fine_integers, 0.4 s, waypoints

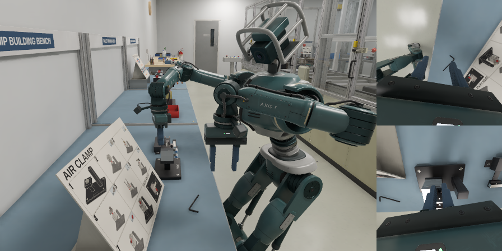R 500 -15 129, -2 1 -100, -3 -100 -1, 13. L 382 358 180, 1 0 -100, 98 -21 1, 50. Base. Camera 661 1001 517, -25 -92 -30, -97 26 0
50004,-1535,12941,-31343,536,249,1323,38248,35839,18036,24446,19659,145,4992,0,0,0

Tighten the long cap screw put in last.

50000,-1523,12885,-31336,-1149,199,1323,38229,35815,18046,24446,19658,147,4992,-1,-3,-2
